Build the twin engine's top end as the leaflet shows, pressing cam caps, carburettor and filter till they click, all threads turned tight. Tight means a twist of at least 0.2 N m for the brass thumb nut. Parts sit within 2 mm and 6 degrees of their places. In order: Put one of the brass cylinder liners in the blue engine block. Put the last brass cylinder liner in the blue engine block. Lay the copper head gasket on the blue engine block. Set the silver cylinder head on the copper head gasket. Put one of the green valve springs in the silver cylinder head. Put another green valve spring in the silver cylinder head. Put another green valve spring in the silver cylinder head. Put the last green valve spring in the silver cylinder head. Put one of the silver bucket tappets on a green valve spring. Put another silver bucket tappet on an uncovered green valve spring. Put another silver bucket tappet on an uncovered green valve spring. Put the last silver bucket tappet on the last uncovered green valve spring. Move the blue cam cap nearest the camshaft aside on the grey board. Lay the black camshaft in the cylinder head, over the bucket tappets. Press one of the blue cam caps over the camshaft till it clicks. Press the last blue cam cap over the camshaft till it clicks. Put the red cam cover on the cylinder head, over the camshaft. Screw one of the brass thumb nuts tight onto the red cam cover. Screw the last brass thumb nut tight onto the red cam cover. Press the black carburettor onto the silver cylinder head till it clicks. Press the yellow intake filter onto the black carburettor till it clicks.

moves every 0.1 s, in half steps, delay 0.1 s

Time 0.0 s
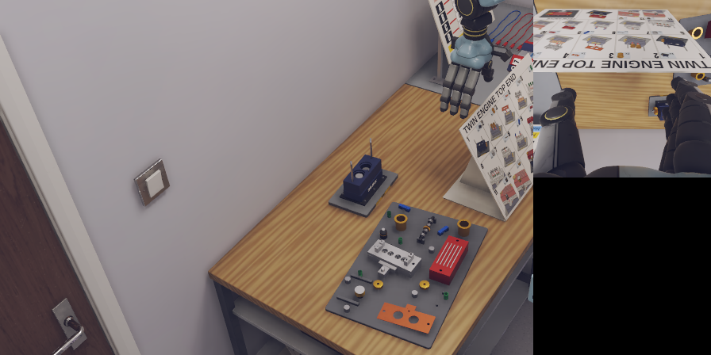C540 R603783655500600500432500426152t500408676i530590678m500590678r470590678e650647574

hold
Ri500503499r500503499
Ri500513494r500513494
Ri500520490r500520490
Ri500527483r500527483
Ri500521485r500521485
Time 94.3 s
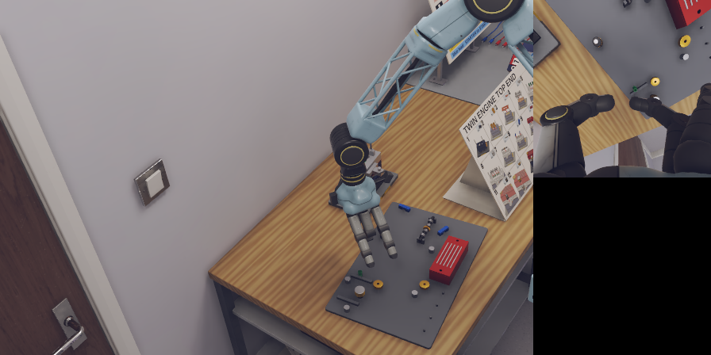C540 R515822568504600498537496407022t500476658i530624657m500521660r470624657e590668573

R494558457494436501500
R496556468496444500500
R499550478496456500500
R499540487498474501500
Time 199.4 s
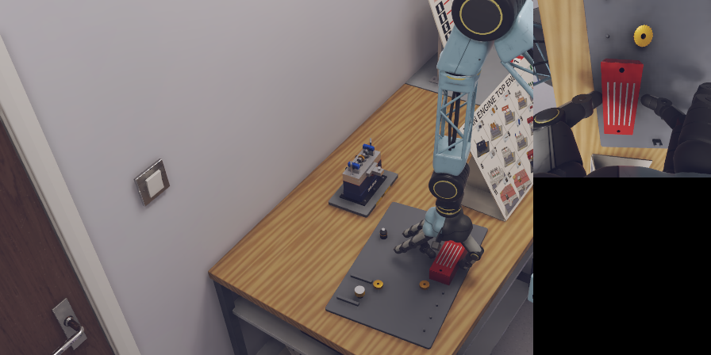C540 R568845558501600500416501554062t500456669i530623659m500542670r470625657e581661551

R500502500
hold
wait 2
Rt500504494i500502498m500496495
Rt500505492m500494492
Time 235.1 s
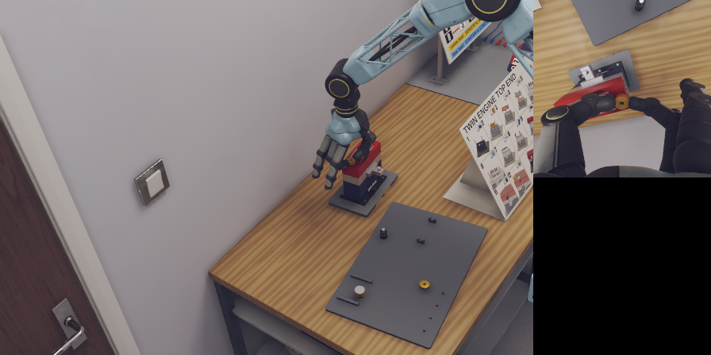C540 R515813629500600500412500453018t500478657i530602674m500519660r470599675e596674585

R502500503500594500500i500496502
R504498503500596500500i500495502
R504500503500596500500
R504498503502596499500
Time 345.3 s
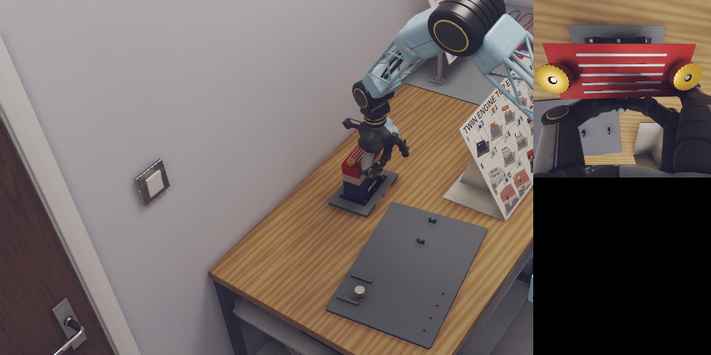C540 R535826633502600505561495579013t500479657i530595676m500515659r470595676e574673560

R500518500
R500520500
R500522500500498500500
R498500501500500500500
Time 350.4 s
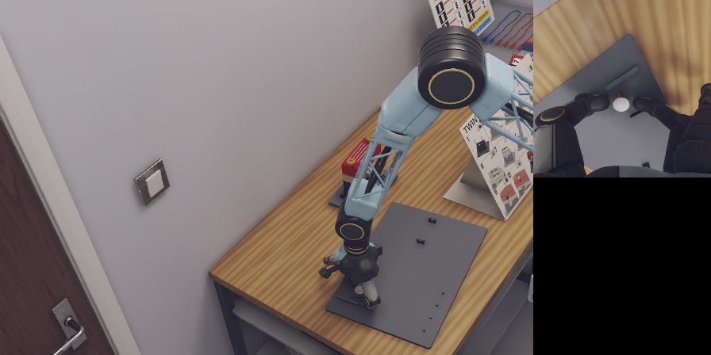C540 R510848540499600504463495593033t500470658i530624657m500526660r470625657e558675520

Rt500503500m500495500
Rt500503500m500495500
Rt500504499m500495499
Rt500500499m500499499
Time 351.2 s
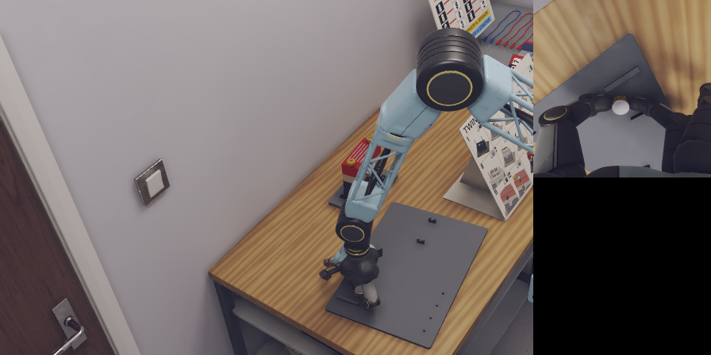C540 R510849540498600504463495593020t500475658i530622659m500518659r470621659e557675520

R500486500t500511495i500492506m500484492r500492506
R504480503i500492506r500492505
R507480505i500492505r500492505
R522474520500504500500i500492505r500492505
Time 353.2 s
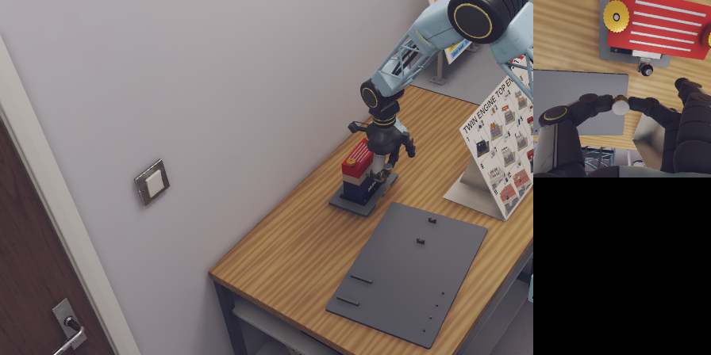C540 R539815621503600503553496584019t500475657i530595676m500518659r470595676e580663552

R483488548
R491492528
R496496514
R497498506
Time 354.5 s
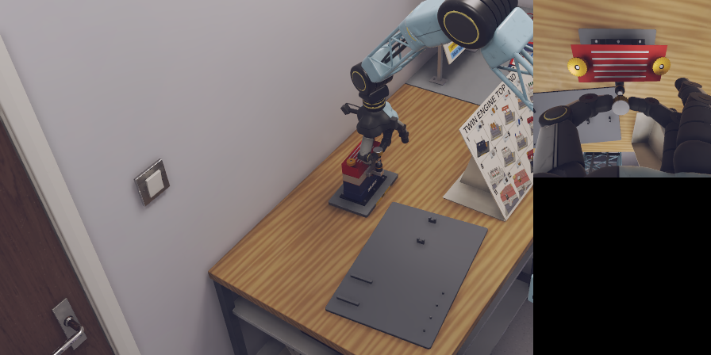C540 R535813633503600504561495579019t500475657i530595676m500518659r470595676e578667556

R500510500501500502500
R500510500
R500510500
R500510500
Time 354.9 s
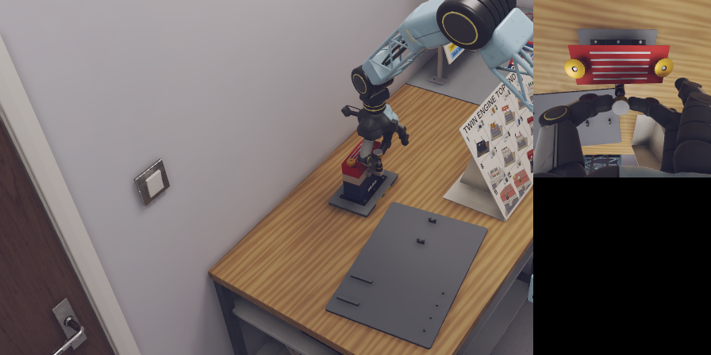C540 R535815633502600504561495579019t500475657i530595676m500518659r470595676e577668557

R500510500
R500510500
R500510500
R500510500
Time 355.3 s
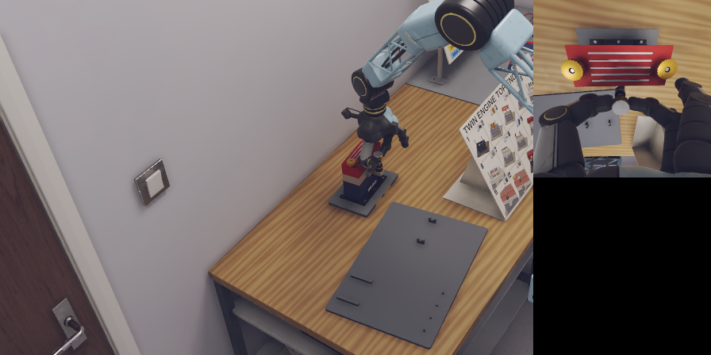C540 R535817633502600504561495579019t500475657i530595676m500518659r470595676e576669558

R500510500
R500510500
R500512500
R500510500
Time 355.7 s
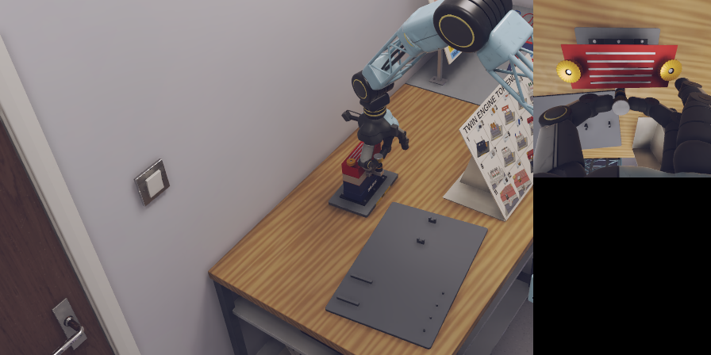C540 R535819633502600504561495579019t500476657i530595676m500518659r470595676e576670558

R500510500
R498512501
R498516501
R500518500
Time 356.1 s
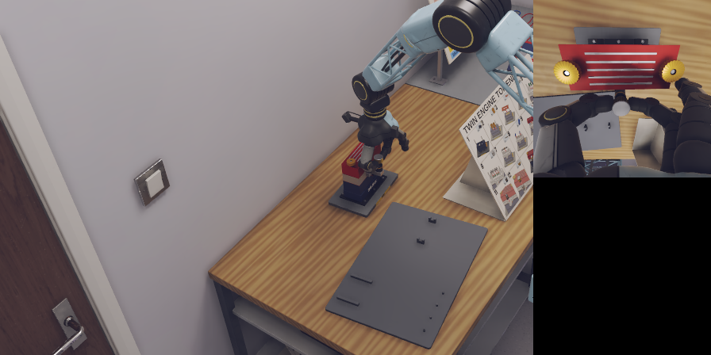C540 R535820633502600505561495579018t500476656i530595676m500518658r470595676e575670559

R500520500
R500524500t500509498i500499500
R498500501
hold
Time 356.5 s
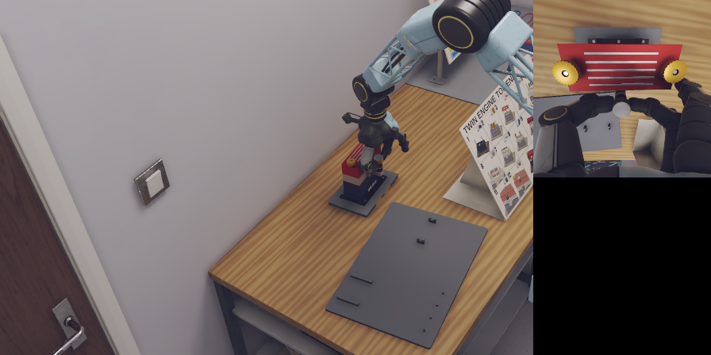C540 R535821633502600505561495579018t500477655i530594676m500518657r470595676e575671559

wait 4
Rt500508497m500486494
R499502503t500503499m500494498
Rt500499500m500499500
R499498503m500501500
R498488501t500499500
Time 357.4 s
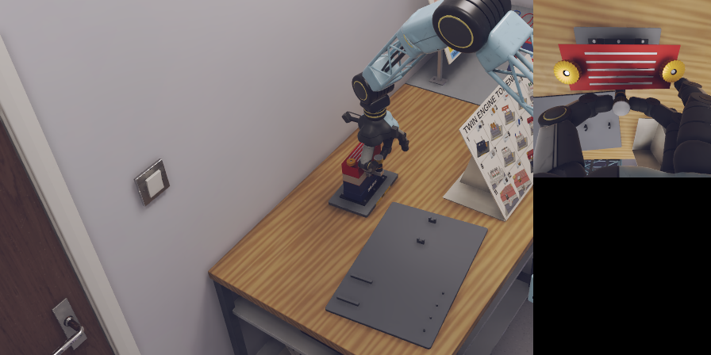C540 R535820633502600505561495579021t500475657i530594676m500519659r470595676e575670559

R500472500
R500446500t500498500i500502499m500502500r500502499
R500426500t500494501i500510495m500507500r500510495
R500414500t500495501i500520489r500516492
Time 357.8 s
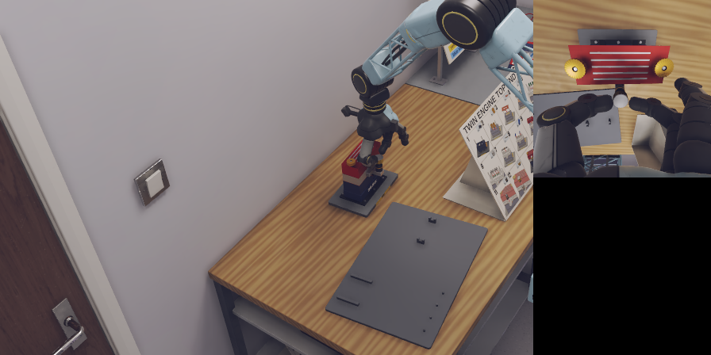C540 R535813633502600505561495579024t500473657i530595675m500521659r470596675e577668557

R500412500t500498501m500505501r500521488
R501420502i500514491r500518488
R500438500i500511492r500512491
R500464500i500510493r500507494
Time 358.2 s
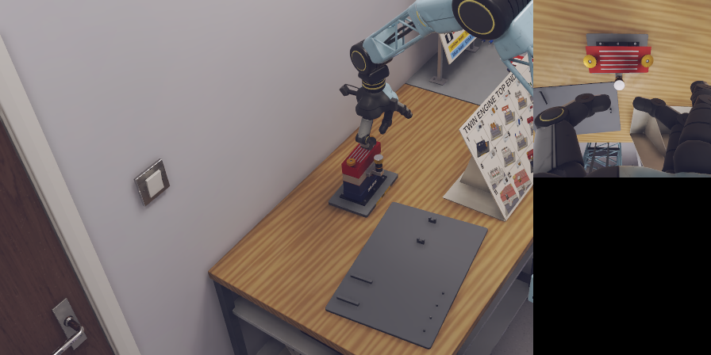C540 R535796633502600505561495579034t500470658i530616664m500527660r470619662e583660551

R500482500
Rr500502498
Ri500501499
hold
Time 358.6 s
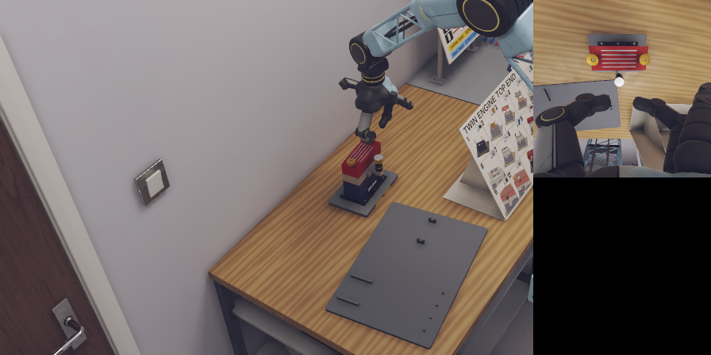C540 R535793633502600505561495579034t500470658i530623659m500527660r470624658e585658550

hold
hold
hold
hold
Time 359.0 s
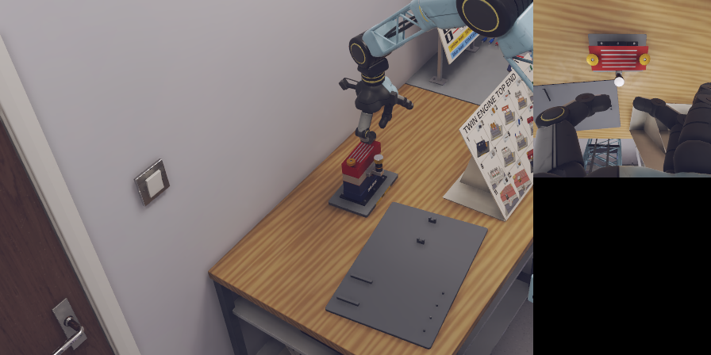C540 R535793633502600504561495579034t500470658i530623658m500527660r470624657e585658550

hold
hold
hold
hold
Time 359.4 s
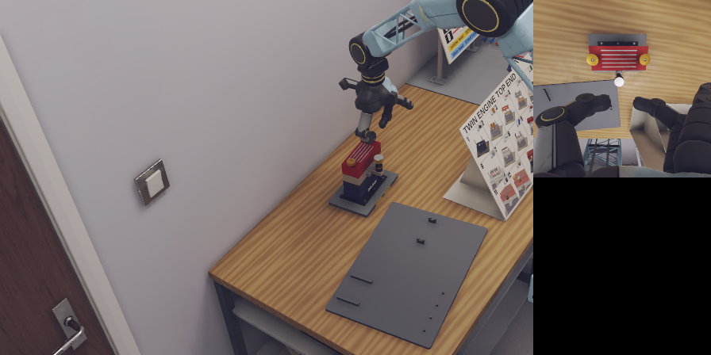C540 R535793633502600504561495579034t500470658i530623658m500527660r470624657e585658550

done
